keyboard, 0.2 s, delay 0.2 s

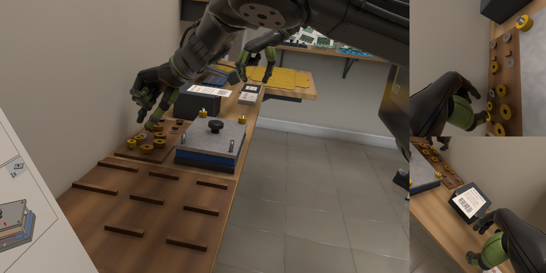R 164 215 1071, 0 100 0, -100 0 -6, 43, tips 15 18 125, 24 75 126, 6 76 125, -10 40 66, -22 39 60. L -101 268 767, -40 89 -23, 50 0 -87, 14, tips 15 -26 124, 15 -68 126, 7 -43 74, -10 -40 66, -22 -39 60. Base. Camera 327, 3 35 93, 100 -10 0

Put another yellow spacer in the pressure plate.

L> x1
